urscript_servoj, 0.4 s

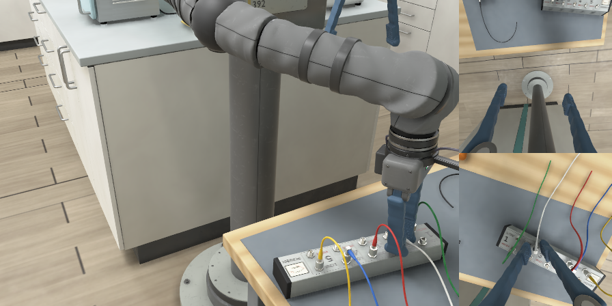R joints 86 12 -93 43 -119 95 -26, 723 -134 55, 7 4 -100, 47 -88 0, 20. L joints 113 19 -92 106 -102 109 -142, 416 2 262, 0 0 -100, -24 -97 0, 124. Camera 1103 -607 546, -77 37 -52, 43 90 -1
servoj([1.4994, 0.2098, -1.6245, 0.7444, -2.0703, 1.6613, -0.4539]) # right
rq_move(213) # right
servoj([1.9722, 0.3375, -1.6020, 1.8580, -1.7874, 1.8977, -2.4792]) # left
rq_move(0) # left

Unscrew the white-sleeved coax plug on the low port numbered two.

servoj([1.4914, 0.1764, -1.6017, 0.7290, -2.1854, 1.7212, 0.4575]) # right
